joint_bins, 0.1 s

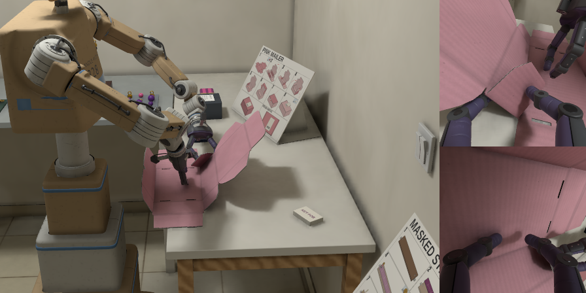R joints 60 14 -97 87 -38 -23 52, 356 18 28, 15 50 -85, -8 87 49, 32, tips 0 -23 145, 0 25 147. L joints 53 36 -97 66 -13 33 142, 422 118 44, 14 -86 -49, -96 -24 14, 36, tips 0 27 147, 0 -26 147. Torso joints 586. Base. Camera 413 -1844 960, 3 91 -41, 100 -4 -1

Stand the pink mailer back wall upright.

128 128 128 128 128 128 128 104 128 128 128 128 128 128 126 131 124 141 136 114 107 72 128 128 128 128 128 128 128 128 128 128
